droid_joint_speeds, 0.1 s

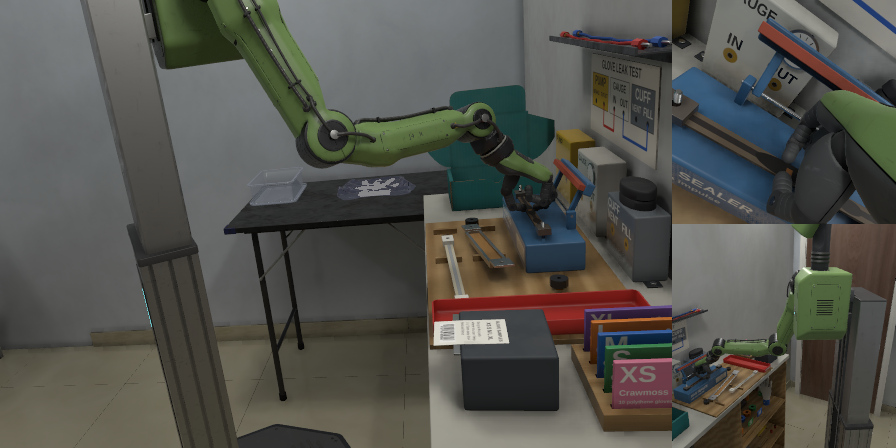R joints 13 17 78 -59 32, 560 -325 927, 3 4 -100, 86 -51 0, 3, tips 18 33 107, 19 60 108, 6 43 66, -10 42 58. Torso joints 905. Base. Camera -188 -1217 1317, 34 89 -31, 91 -39 -12

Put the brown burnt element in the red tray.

[0.01, 0.01, -0.01, 0.00, 0.00, 1.00, 0.000, 0.000, 0.000, 0.000, 0.000, 0.000, 0.000, 0.010, -0.009, 0.000, 0.008, -0.014, 0.000, 0.000, 0.000, 0.00]
